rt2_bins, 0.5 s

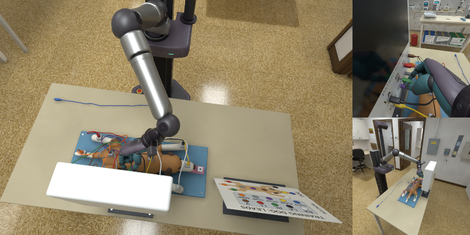R 758 13 268, 59 -4 -81, -7 -100 0, 1, tips 17 35 125, 16 59 126, 7 45 63, -10 43 56, -22 42 51. Base. Camera 920 159 1079, -44 0 -90, -12 99 5

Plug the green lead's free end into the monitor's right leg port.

0 134 128 128 128 128 128 255 128 129 128 128 128 128 128 128 128 128 128 128 128 128 128 128 128 128
